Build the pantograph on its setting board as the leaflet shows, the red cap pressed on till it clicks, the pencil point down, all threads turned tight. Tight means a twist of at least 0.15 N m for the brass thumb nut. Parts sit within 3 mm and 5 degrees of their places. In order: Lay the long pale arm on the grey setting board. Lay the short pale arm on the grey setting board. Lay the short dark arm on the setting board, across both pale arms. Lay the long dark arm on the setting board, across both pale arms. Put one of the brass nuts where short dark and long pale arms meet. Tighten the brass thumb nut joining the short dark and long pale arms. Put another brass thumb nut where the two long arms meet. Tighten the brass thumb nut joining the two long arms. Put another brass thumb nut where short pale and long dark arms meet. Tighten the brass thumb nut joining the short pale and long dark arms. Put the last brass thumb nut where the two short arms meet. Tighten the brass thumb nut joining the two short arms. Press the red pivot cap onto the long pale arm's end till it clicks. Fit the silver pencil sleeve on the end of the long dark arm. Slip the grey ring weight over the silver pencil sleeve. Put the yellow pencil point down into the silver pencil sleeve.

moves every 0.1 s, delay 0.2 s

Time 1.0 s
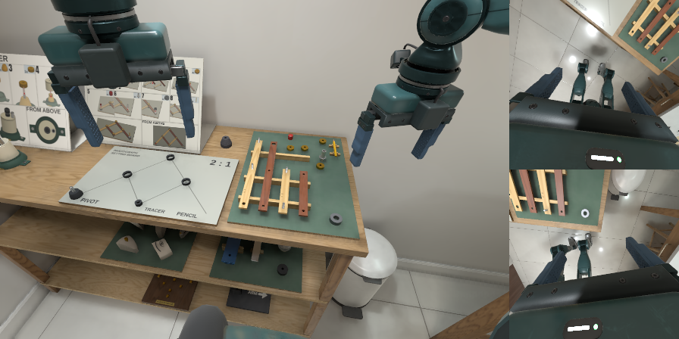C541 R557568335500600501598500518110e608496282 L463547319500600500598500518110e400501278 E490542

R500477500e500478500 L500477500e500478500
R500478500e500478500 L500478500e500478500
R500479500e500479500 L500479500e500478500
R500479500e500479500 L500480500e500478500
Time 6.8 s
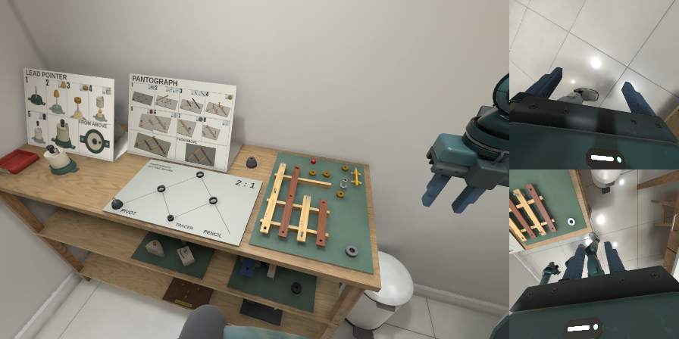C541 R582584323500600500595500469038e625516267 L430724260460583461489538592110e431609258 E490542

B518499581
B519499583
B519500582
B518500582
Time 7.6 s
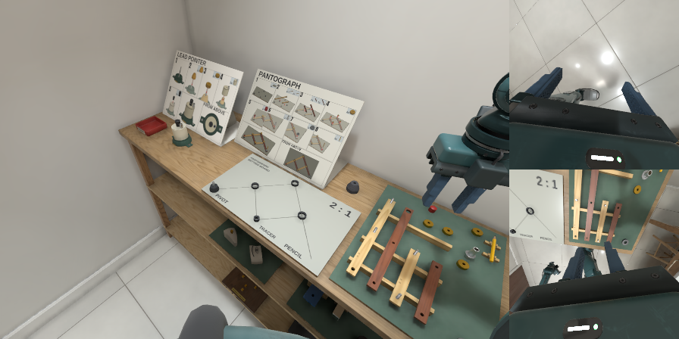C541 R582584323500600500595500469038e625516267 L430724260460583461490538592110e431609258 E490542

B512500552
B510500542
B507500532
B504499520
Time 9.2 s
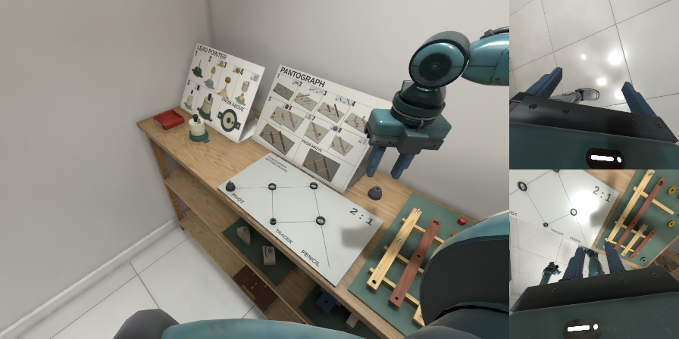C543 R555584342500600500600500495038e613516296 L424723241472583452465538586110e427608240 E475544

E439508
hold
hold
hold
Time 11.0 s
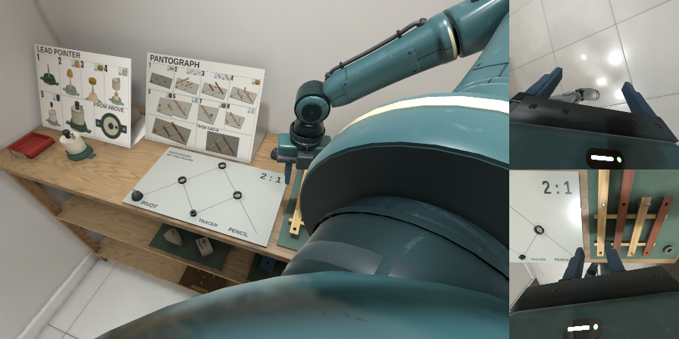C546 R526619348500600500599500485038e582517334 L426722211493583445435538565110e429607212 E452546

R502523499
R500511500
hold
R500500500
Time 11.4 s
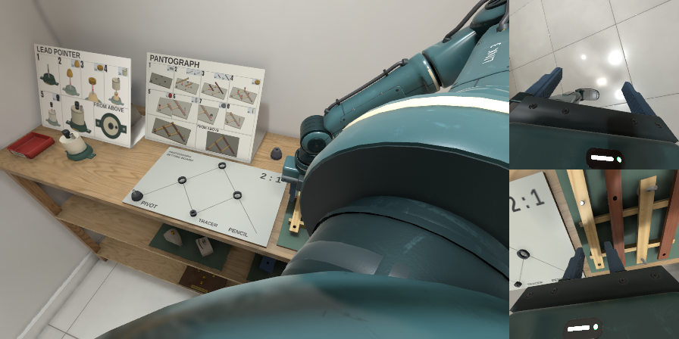C546 R529632347500600500595500470038e582525337 L426722211493583445435538565110e429607212 E452546

hold
R500499500
R500492502
R500483505
R500474511
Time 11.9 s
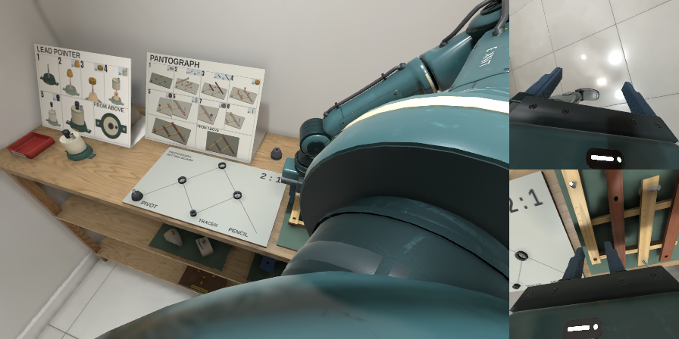C546 R529631348500600500596500470038e582524336 L426722211493583445435538565110e429607212 E452546

R501471517
R503485524
R505503527
R506519525500500500500
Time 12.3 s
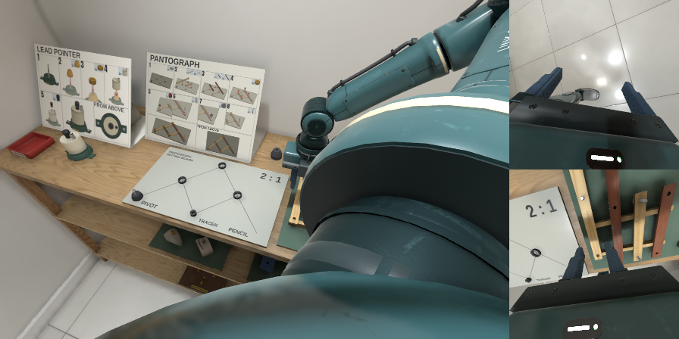C546 R529622355500600500596500470038e582517334 L426722212493583445435538565110e429607212 E452546

R507525521
R504523512
R502517505
R501509501
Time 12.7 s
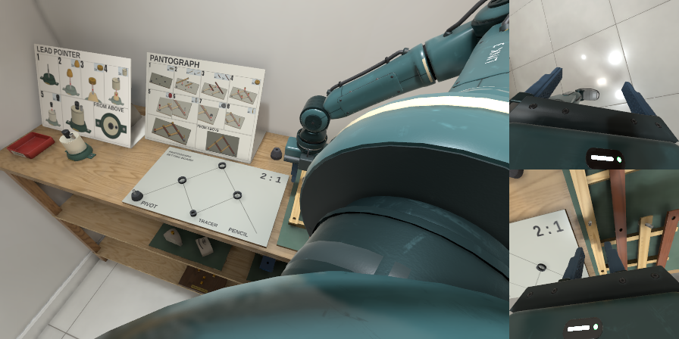C546 R531630363500600500595500470038e582526337 L426722211493583445435538565110e429607212 E452546

hold
hold
R499500500
hold
R500501500
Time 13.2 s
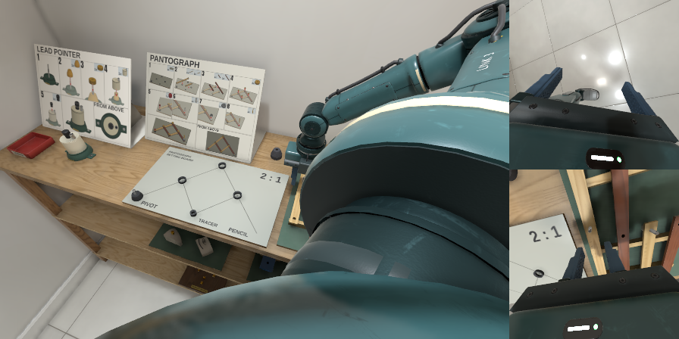C546 R532633363500600500595500470038e582528337 L426722211493583445435538565110e429607212 E452546

R501508501
R501516501501499500500
R500519500
R500517500
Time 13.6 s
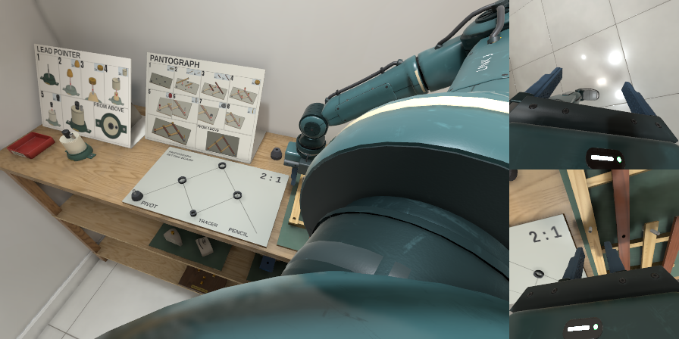C546 R532634363500600500595500470038e582529337 L426722212493583445435538565110e429607212 E452546

R500511500
hold
hold
R500499500500500500463
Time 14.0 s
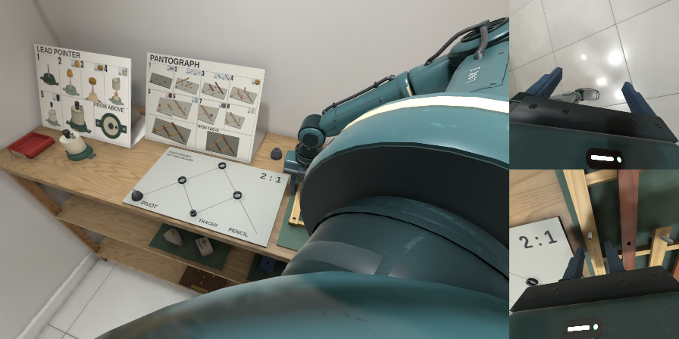C546 R532641363500600501596500471038e582535338 L426722211493583445435538565110e429607212 E452546

hold
hold
hold
hold
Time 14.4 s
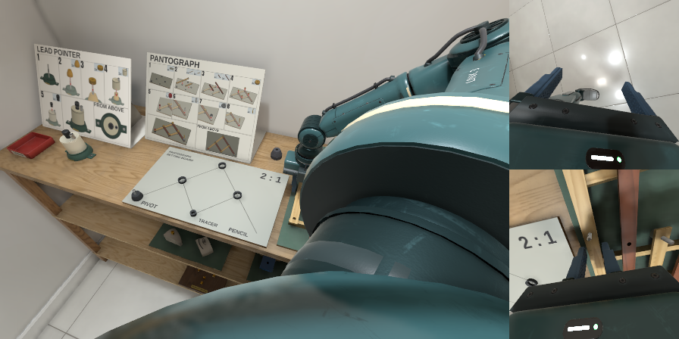C546 R532641363500600501596500471022e582535338 L426722211493583445435538565110e429607212 E452546

hold
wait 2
R499490499500501500500
R499479499500502500500
R498469500500502500500
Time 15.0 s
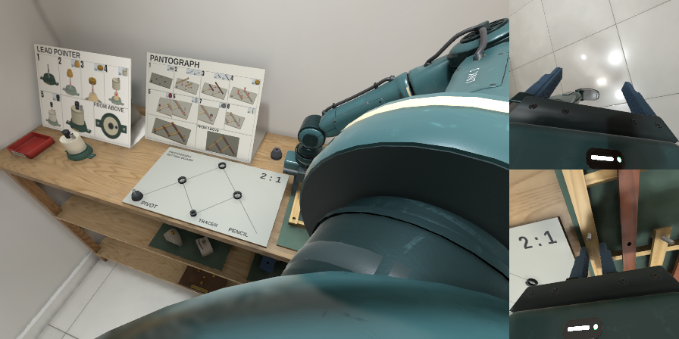C546 R532640363500600501596500471021e582534338 L426722211493583445435538565110e429607212 E452546

R495466500500504500500
R483467505500511500500
R469471509500518500500
R453478513499522500500
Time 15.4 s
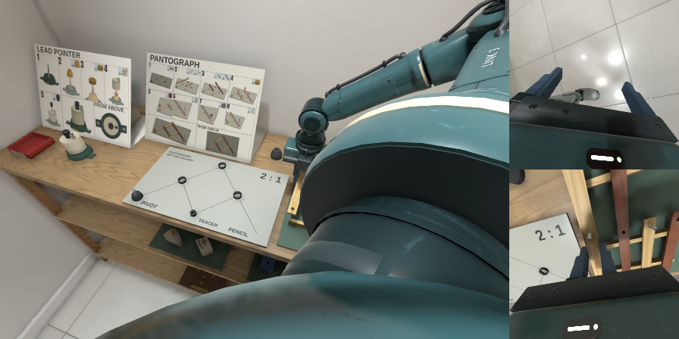C546 R529626364500600501593500463021e582525337 L426722212493583445435538565110e429607212 E452546

R442483515500523500500
R437489515500521500500
R435492513501519500500e449580514
R434495510501516500500
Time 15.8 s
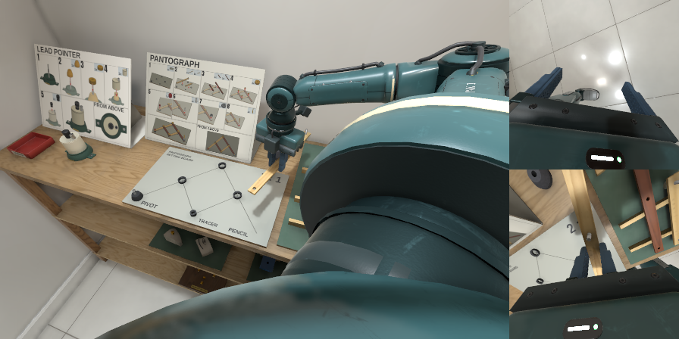C546 R507619369500600500576500436021e576553341 L426722211493583445435538565110e429607212 E452546

R433498508501514500500
R434502506501512500500
R434504505501511500500
R434507503501509500500
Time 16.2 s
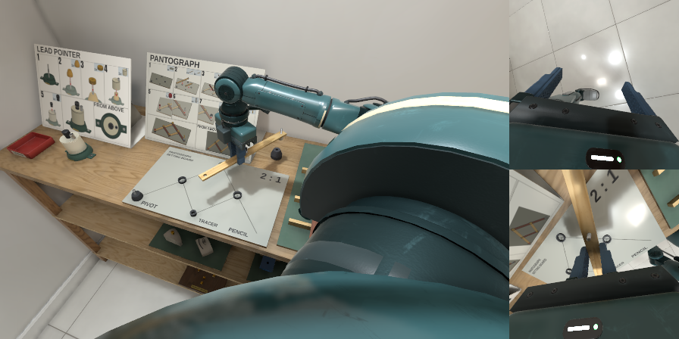C546 R480618373500600500561500421021e549573345 L426722211493583445435538565110e429607212 E452546

R434509502501507500500
R435512500501506501500
R436515499501505501500
R446520499501503501500
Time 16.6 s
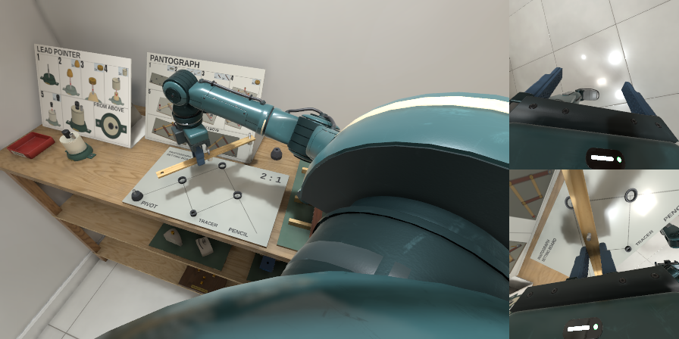C546 R452621373501600499551499414021e520576344 L426722211493583445435538565110e429607212 E452546

R459524499
R477524500501501501500
R491522501
R500514501
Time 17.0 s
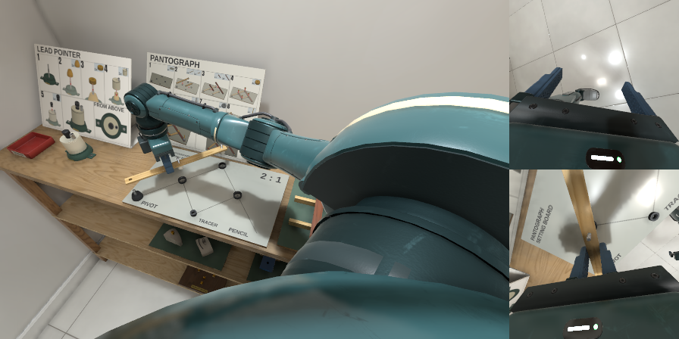C546 R435628371501600499549499413021e504575340 L426722211493583445435538565110e429607212 E452546

hold
R501501501
hold
hold
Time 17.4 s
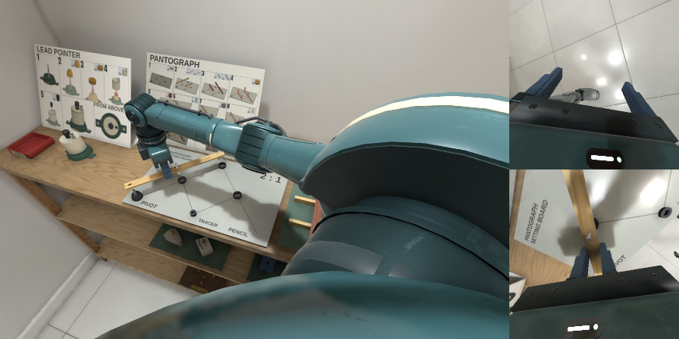C546 R434633372500600500548500412021e501576338 L426722211493583445435538565110e429607212 E452546

R501503498500500499500
R502506497499500498500
R502508498
R501507500
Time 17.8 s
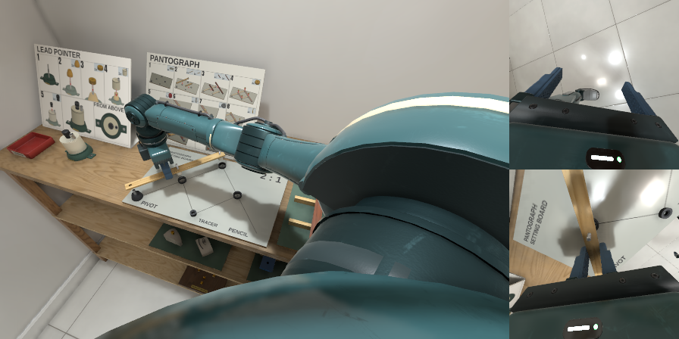C546 R434634371501600500548499412021e501576337 L426722211493583445435538565110e429607212 E452546

hold
hold
hold
R500502499500501500500
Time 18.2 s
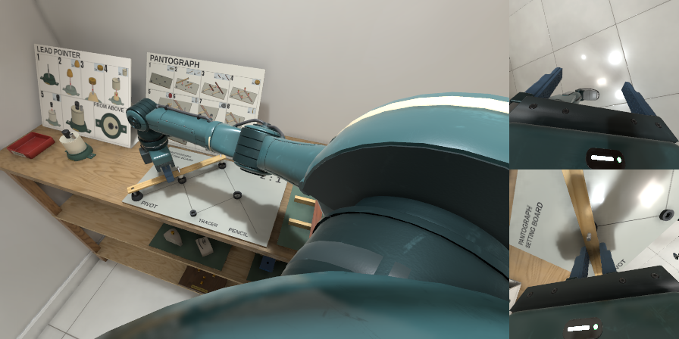C546 R435636371502600499548498412021e501576337 L426722211493583445435538565110e429607212 E452546

R500505499
R500507499
R500509500
R500510500e499499499
R499509500
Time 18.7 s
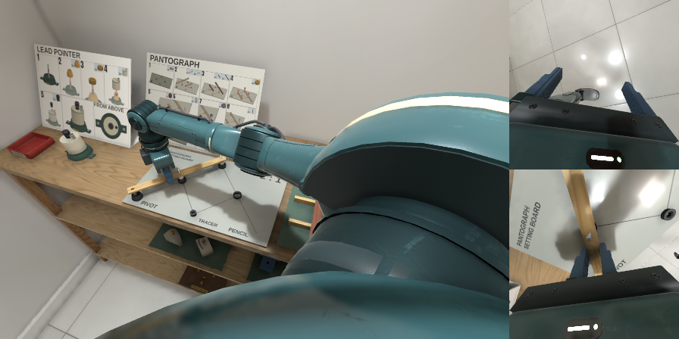C546 R435638371501600499547499412021e500577337 L426722212493583445434538565110e429607212 E452546

R499505500
R500502499500500501500
hold
hold
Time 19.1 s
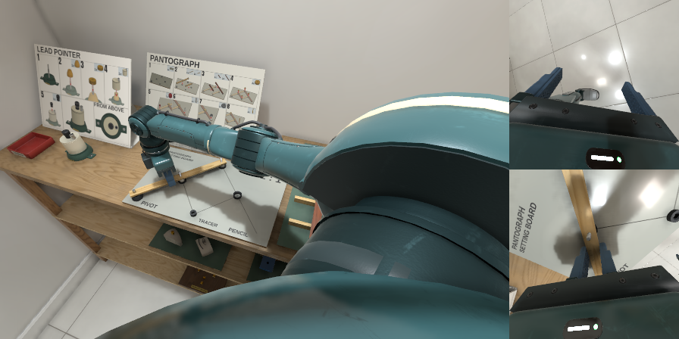C546 R435641371502600500547499412021e500577336 L426722212493583445434538565110e429607212 E452546

R499500500499500501511
hold
hold
R501498500
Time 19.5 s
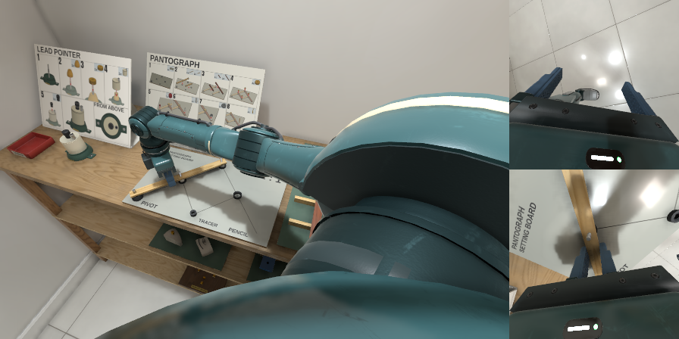C546 R435641371502600500548499412028e500577336 L426722211493583445435538565110e429607212 E452546

R502490500500499500500
R503480500500498500500
R505471500500497500500
R510468499500496500506
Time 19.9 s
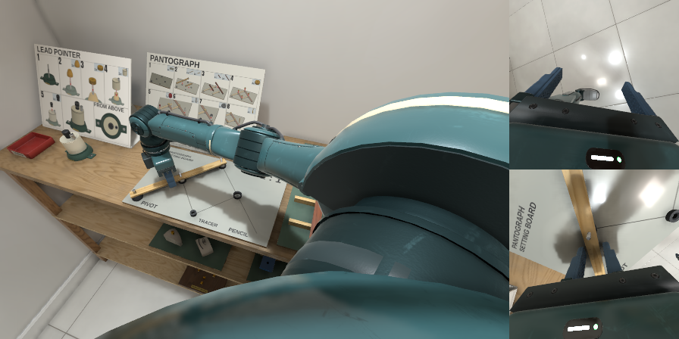C546 R435639371501600499548499412032e501577337 L426722211493583445435538565110e429607212 E452546

R522472499500492500500
R536479499499488499500
R551485500499486499500
R560487499499485500500e563499512
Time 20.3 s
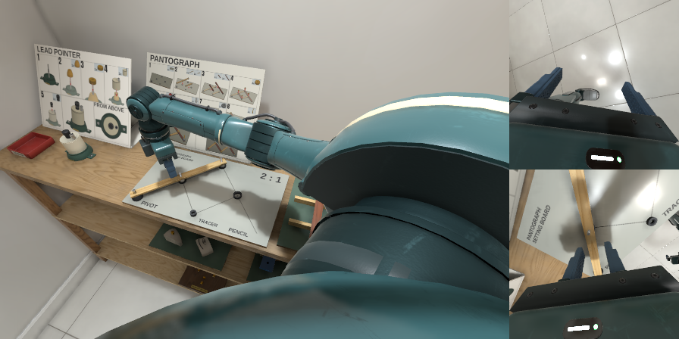C546 R441626371501600500556500417038e513576342 L426722212493583445435538565110e429607212 E452546

R566490497500485500500e569495509
R566491495499486500500e568490505
R566493493499487499500
R566494492499488499500
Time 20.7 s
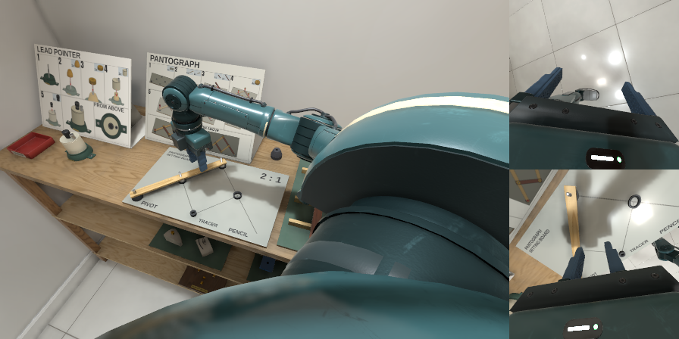C546 R466621370500600501572500430038e539575346 L426722211493583445434538565110e429608212 E452546

R565496490499488500500
R564498488499489500500
R563499486499490500500
R562499484499490500500
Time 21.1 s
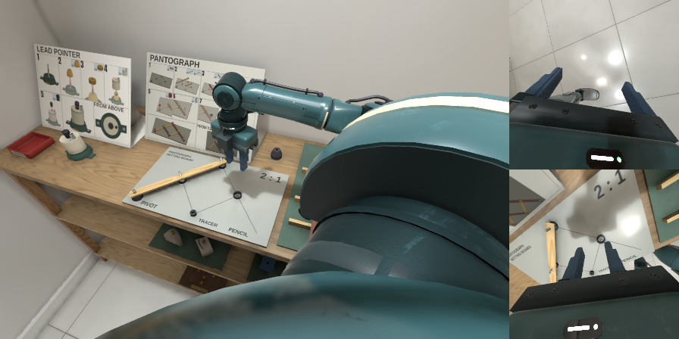C546 R493618367500600501583500444038e567562343 L426722211493583445435538565110e429607212 E452546

R558500482499491500500
R557502481499492500500e514406483
R556504478499493500500e505422479
R558506474500493500500
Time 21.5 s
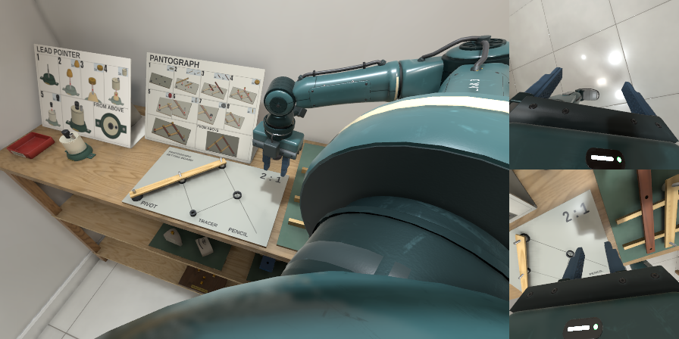C546 R517618360501600501590500456038e582526337 L426722211493583445434538565110e429607212 E452546

R556510470500494500500
R553514466500495501500
R543518466499496501500
R533522469499497500500
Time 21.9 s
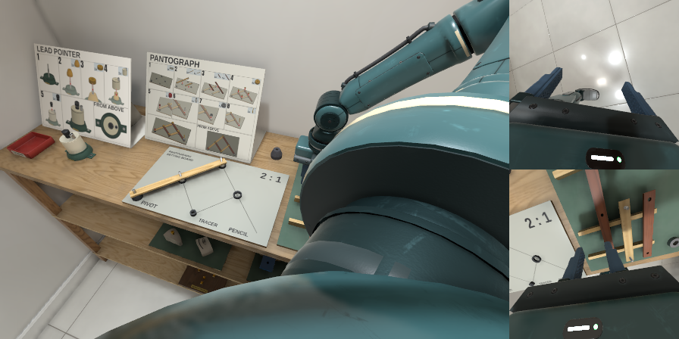C546 R541621349500600501594500466038e582505328 L426722212493583445435538565110e428607212 E452546

R520524479
R508522490
R502515497
hold
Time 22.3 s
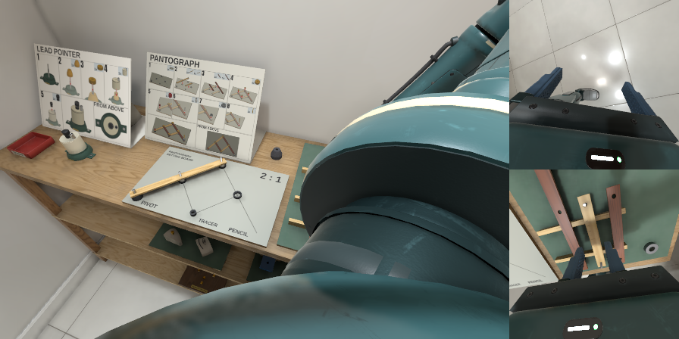C546 R553630338499600500595501469038e583507329 L426722211493583445435538565110e428607212 E452546

hold
hold
R499507504501499500500
R498514507501498499500
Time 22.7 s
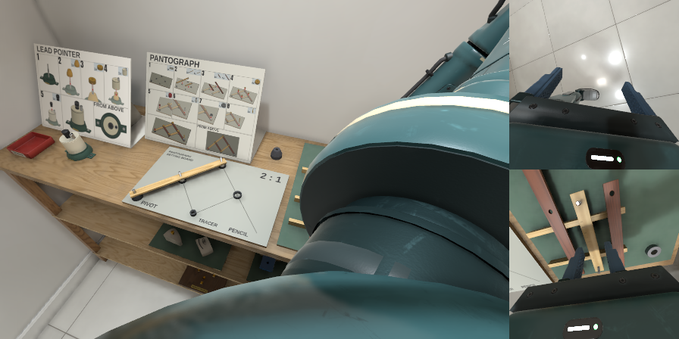C546 R553633338500600500595500469038e583509329 L426722211493583445435538565110e428607212 E452546

R498519506
R499517503
R500511500
hold
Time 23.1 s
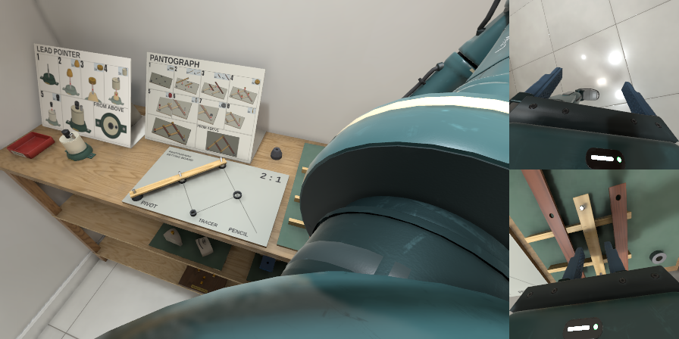C546 R552639340501600500596500471038e584516332 L426722211493583445435538565110e428607211 E452546

hold
R500499500500500500462
hold
hold
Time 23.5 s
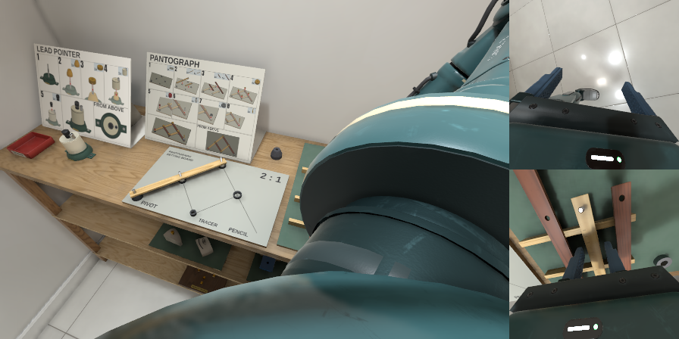C546 R553641340501600501596500471038e584517332 L426722211493583445435538565110e428607211 E452546

hold
hold
hold
hold
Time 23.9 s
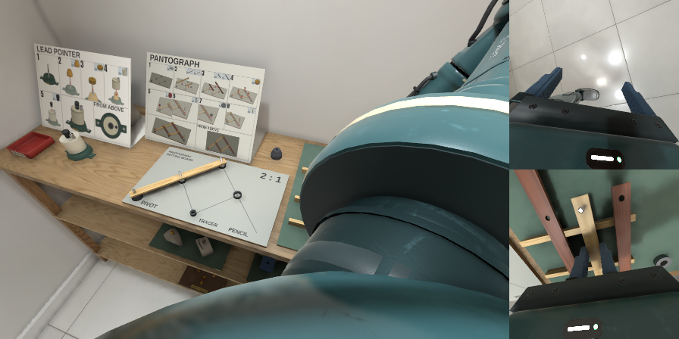C546 R553640340501600501596500471021e584517332 L426722211493583445435538565110e428607211 E452546

hold
R499490500
R499479501500502500500
R498469502500503500500
R495466503500504501500
R484468510500510501500
